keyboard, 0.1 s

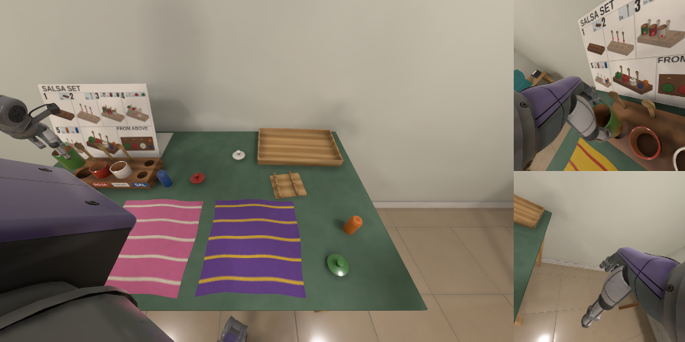R 572 223 59, 0 100 0, 47 0 88, 96, tips 15 -12 123, 21 106 124, 4 106 125, -13 107 122. L -653 385 434, 1 100 0, 78 -1 -62, 49, tips 15 -12 124, 23 -76 126, 7 -76 125, -10 -43 56. Base. Head 28 48. Camera 536, 0 74 67, 100 0 0

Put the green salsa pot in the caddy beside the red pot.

L> a1 f12 x15
